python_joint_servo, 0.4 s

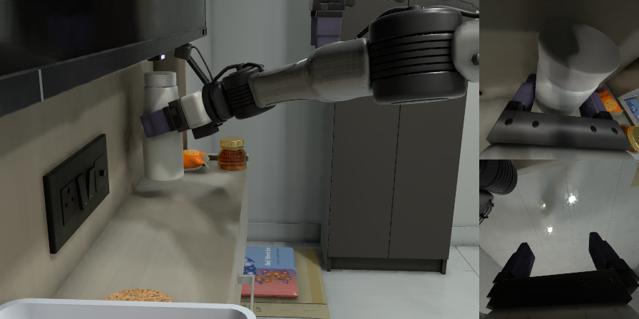R joints 104 49 -88 113 104 -98 65, 464 -217 274, 0 0 -100, 0 -100 0, 94. L joints 82 -12 -103 45 18 -39 87, 745 -175 137, 89 -29 -34, -31 -95 0, 70. Torso joints 270. Camera 561 756 324, 5 -96 -26, -100 -5 0
right.servo_j([1.821, 0.853, -1.543, 1.970, 1.808, -1.705, 1.134])
right.gripper.move(0.094)
left.servo_j([1.430, -0.212, -1.798, 0.784, 0.312, -0.674, 1.510])
left.gripper.move(0.070)
torso.move(0.270)

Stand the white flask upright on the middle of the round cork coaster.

right.servo_j([1.821, 0.852, -1.543, 1.969, 1.808, -1.704, 1.135])
left.servo_j([1.452, -0.166, -1.827, 0.857, 0.311, -0.699, 1.552])
left.gripper.move(0.060)
